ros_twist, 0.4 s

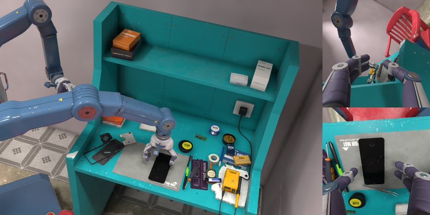R 678 -370 63, -1 -1 -100, -70 71 0, 85, tips 0 -52 145, 12 50 147, -12 50 147. L 427 5 171, 3 -100 0, -38 -1 -93, 30, tips 0 24 145, 12 -23 146, -12 -23 146. Camera 145 -1153 1218, 40 62 -67, 87 -48 8

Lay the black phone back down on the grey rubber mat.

right_twist: {linear: {x: -0.084, y: 0.023, z: 0.124}, angular: {x: 0.01, y: 0.02, z: 0.00}}
right_gripper: {position: 0.085}
right_thumb: {thumb_x: 0.000, thumb_y: 0.000, thumb_z: 0.000}
right_index: {index_x: 0.000, index_y: 0.000, index_z: 0.000}
right_middle: {middle_x: 0.000, middle_y: 0.000, middle_z: 0.000}
left_twist: {linear: {x: 0.000, y: 0.000, z: 0.000}, angular: {x: 0.00, y: 0.00, z: 0.00}}
left_gripper: {position: 0.030}
left_thumb: {thumb_x: 0.000, thumb_y: 0.000, thumb_z: 0.000}
left_index: {index_x: 0.000, index_y: 0.000, index_z: 0.000}
left_middle: {middle_x: 0.000, middle_y: 0.000, middle_z: 0.000}
